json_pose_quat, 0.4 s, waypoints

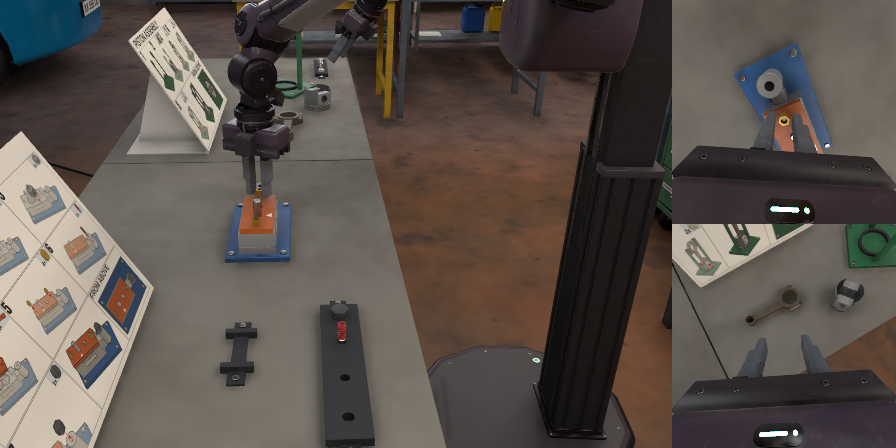R 464 -370 200, 51 -19 -84, -34 -94 0, 45. L 576 158 79, 0 0 -100, -92 39 0, 21. Base. Camera 370 1248 576, 5 -89 -46, -100 -6 0
{"right": {"position": [0.464, -0.370, 0.200], "rotation": [0.050, 0.944, -0.166, 0.280], "gripper": 0.045}, "left": {"position": [0.576, 0.158, 0.079], "rotation": [0.001, 0.554, -0.833, 0.002], "gripper": 0.021}, "base": [0.000, 0.000, 0.000]}

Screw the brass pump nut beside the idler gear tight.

{"right": {"position": [0.463, -0.370, 0.200], "rotation": [0.051, 0.944, -0.166, 0.280]}, "left": {"position": [0.575, 0.158, 0.077], "rotation": [0.001, 0.846, -0.533, 0.000]}}
